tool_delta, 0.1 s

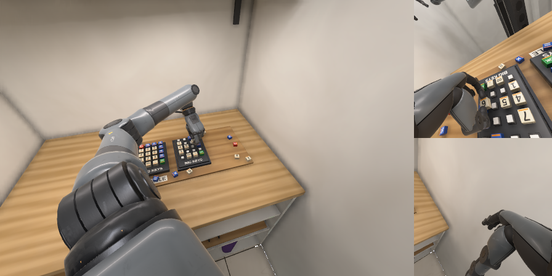R 340 199 133, 0 100 0, 77 0 64, 96, tips 17 -13 122, 29 106 123, 6 107 125, -18 107 121. L -61 540 580, 1 100 1, -59 -1 81, 7, tips 17 -30 108, 25 -61 109, 6 -45 63, -14 -42 56. Base. Head 50 42. Camera 608, 0 67 75, 100 0 0

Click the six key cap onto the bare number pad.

R500500500 L508498507500501516493t503484493i499516490m500501501r500501501 B500500500
